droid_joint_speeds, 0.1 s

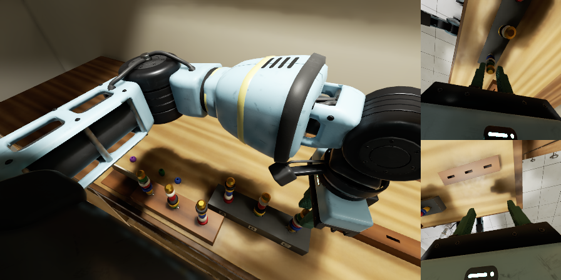R joints 125 72 -81 128 100 -99 58, 389 -318 962, -1 0 -100, -1 -100 0, 70. L joints 119 3 -82 101 91 -98 -160, 391 -67 934, 1 0 -100, 98 20 0, 25. Torso joints 368. Base. Camera 199 35 1268, 61 30 -74, 45 -90 0

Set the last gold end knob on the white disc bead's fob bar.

[0.00, -0.01, 0.00, -0.01, 0.00, 0.00, 0.00, 0.36, -0.03, -0.01, 0.03, -0.05, -0.01, -0.04, 1.94, 0.71, 0.000, 0.000, 0.000, 0.00]
